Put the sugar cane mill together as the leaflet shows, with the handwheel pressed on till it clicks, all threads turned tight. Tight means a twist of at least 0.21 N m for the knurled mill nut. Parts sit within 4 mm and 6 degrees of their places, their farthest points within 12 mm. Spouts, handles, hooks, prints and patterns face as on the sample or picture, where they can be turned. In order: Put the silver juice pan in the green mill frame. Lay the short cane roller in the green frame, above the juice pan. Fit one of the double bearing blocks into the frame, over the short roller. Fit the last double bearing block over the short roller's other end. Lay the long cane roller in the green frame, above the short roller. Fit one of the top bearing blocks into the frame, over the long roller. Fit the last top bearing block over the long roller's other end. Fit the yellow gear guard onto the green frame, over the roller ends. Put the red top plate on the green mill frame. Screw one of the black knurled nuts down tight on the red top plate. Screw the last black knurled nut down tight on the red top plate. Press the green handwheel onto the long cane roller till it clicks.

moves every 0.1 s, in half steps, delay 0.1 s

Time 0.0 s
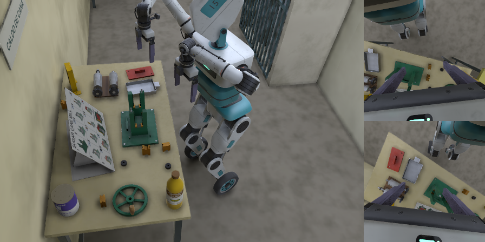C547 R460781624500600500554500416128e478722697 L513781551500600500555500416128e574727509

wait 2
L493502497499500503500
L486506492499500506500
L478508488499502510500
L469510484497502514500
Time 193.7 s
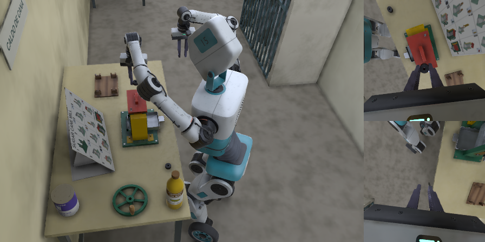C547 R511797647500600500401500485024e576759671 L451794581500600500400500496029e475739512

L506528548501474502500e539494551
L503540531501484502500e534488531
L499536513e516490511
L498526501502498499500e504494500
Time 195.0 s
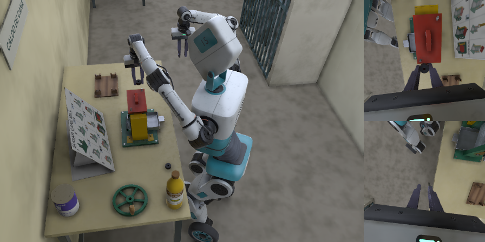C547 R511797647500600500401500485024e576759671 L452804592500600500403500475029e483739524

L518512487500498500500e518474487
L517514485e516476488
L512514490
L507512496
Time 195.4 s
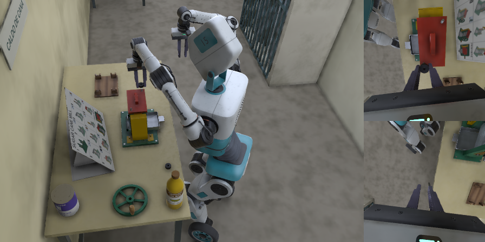C547 R511797647500600500401500485024e576759671 L456807589500600500403500474029e486734521

L502512499
L499512498
L500512500
L500510500
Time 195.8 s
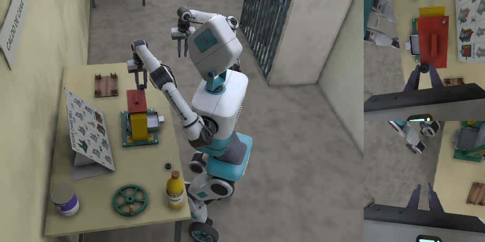C547 R511797647500600500401500485024e576759671 L456810589500600500403500474029e486733521

L500506500
hold
hold
L500502500
L500506500
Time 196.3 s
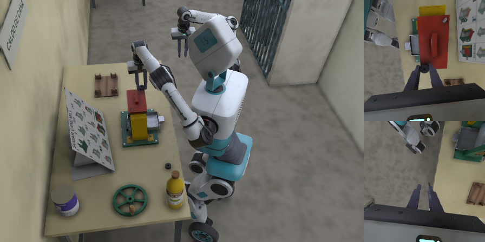C547 R511797647500600500401500485024e576759671 L456811589500600500403500474029e486734521

L500510500e507498503
L500508500500508500500
L500504500500544500500
L500504500500584500500
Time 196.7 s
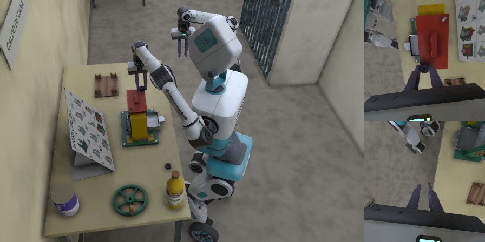C547 R511797647500600500401500485024e576759671 L456812589500600500402500481029e487733521

L500504500500602500500
L500504500500606500500
L500504500500606500500
L500504500500606500500
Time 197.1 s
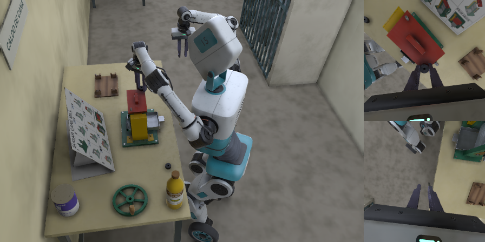C547 R511797647500600500401500485024e576759671 L456812589500600500415500553029e482736519

L500504500500606500500
L500504500500606500500
L502504499500606500500e484516493
L502504499500608500500
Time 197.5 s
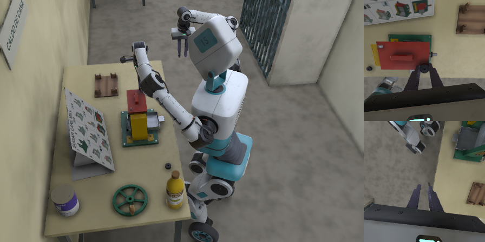C547 R511797647500600500401500485024e576759671 L456812589500600500478500597029e477740517

L502504499500608500500
L502504499500606500500
L502504499500606500500
L502504499500606500500
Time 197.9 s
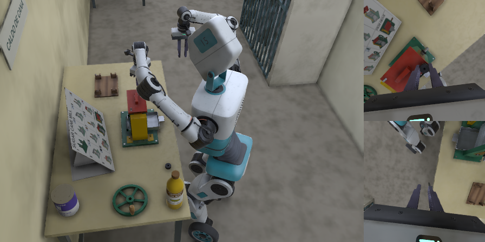C547 R511797647500600500401500485024e576759671 L456812589500600500554500584029e473744516

L502504499500608500500e488514496
L502504499500608500500
L502504499500606500500
L502504499500606500500
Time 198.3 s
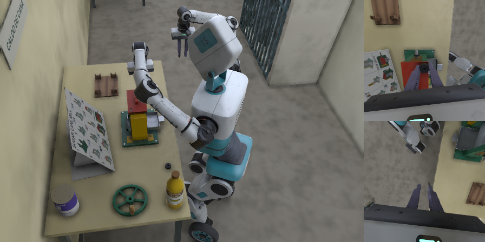C547 R511797647500600500401500485024e576759671 L456812589500600500598500520029e471748515

L502504499500606500500
L502504499500606500500
L500504500500608500500e493514500
L500504500500608500500
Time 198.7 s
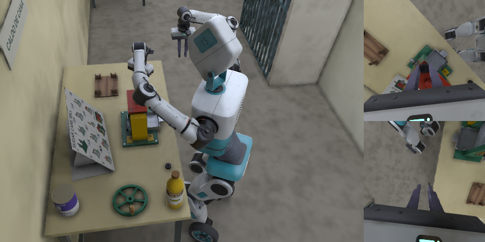C547 R511797647500600500401500485024e576759671 L456812589500600500583500444029e468752515

L500504500500606500500
L500504500500606500500
L500504500500606500500
L500504500500606500500
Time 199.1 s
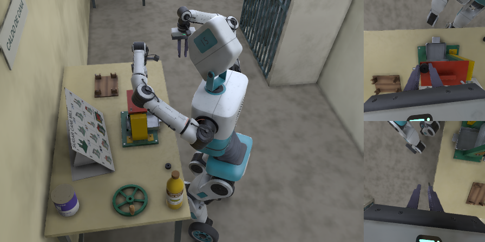C547 R511797647500600500401500485024e576759671 L457812589500600500518500402029e467755515

L500504500500606500500
L500504500500606500500e496508500
L500504500500606500500
L500504500500608500500
